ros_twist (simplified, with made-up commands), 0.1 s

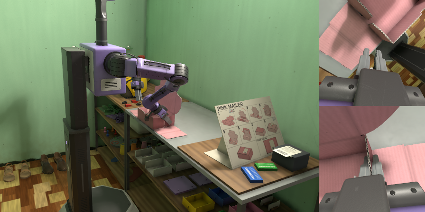R 447 -92 37, 69 2 -72, 2 -100 -1, 6. L 362 198 119, 1 -33 -94, -80 -57 19, 14. Base. Camera -386 -1506 649, 45 84 -30, 89 -46 4

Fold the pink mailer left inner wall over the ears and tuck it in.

right_twist: {linear: {x: 0.000, y: 0.000, z: 0.000}, angular: {x: 0.00, y: 0.00, z: 0.00}}
right_gripper: {position: 0.000}
left_twist: {linear: {x: 0.079, y: 0.193, z: -0.074}, angular: {x: -0.47, y: -0.05, z: 1.58}}
left_gripper: {position: 0.010}
cmd_vel: {linear: {x: 0.000, y: 0.000}, angular: {z: 0.00}}
